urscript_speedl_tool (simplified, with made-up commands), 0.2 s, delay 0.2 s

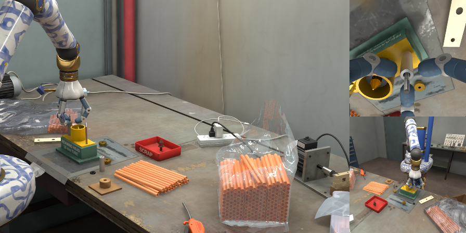R -330 621 1760, -1 100 0, 33 0 94, 28, tips 0 -22 132, 19 11 132, -19 11 133. Base. Camera 718, 1 32 95, 100 -2 0

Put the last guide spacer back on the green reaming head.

speedl(in_tool([-0.147, -0.075, -0.060, -0.01, 0.01, 1.54]), a=5)
rq_move(204)
set_thumb([0.000, 0.000, 0.000])
set_index([0.000, 0.000, 0.000])
set_middle([0.000, 0.000, 0.000])
set_base([0.000, 0.000, 0.00])
